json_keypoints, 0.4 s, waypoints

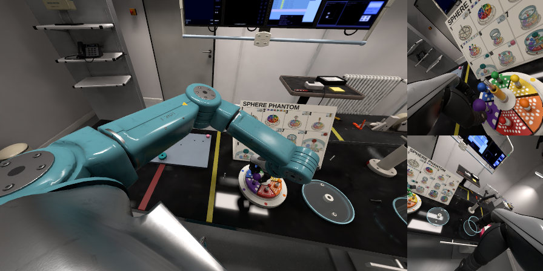R 341 -356 427, 0 0 -100, 100 0 0, 96, tips 15 -12 123, 21 106 124, 4 106 125. L 446 77 102, -2 -5 -100, -47 -88 5, 16, tips 15 -25 124, 16 -66 125, 6 -45 63. Base. Head 39 42. Camera 93 53 570, 58 47 -67, 63 -77 0
{"right": {"points": [340.6, -356.2, 546.8, 282.6, -356.2, 426.8, 398.6, -356.1, 426.8], "thumb": [15.0, -12.0, 123.1], "index": [21.2, 105.6, 124.3], "middle": [4.0, 106.3, 125.3]}, "left": {"points": [448.1, 82.7, 221.9, 437.2, 61.2, 103.0, 454.2, 92.5, 101.1], "thumb": [15.5, -24.7, 124.2], "index": [15.5, -66.3, 124.8], "middle": [6.4, -44.6, 62.5]}, "base": [0.0, 0.0, 0.000], "head": [0.687, 0.731]}

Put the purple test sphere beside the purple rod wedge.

{"left": {"points": [448.0, 81.1, 216.7, 440.7, 66.4, 97.4, 450.4, 84.0, 96.3], "thumb": [15.4, -32.2, 122.3], "index": [16.3, -59.6, 123.1]}, "base": [-0.1, 0.0, 0.000]}
